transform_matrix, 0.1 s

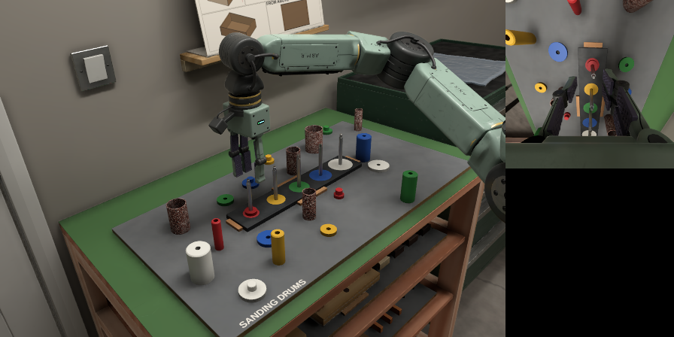R 678 239 135, 0 0 -100, 100 2 0, 43. Base. Camera 44 733 579, 69 -54 -48, -65 -76 -7
matrix: -0.023 1.000 0.003 0.678 1.000 0.023 0.005 0.239 0.005 0.003 -1.000 0.135; gripper: 0.043
base: 0.000 0.000 0.000

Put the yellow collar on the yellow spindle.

matrix: -0.163 0.987 -0.002 0.639 0.987 0.163 -0.003 0.220 -0.002 -0.002 -1.000 0.145; gripper: 0.048
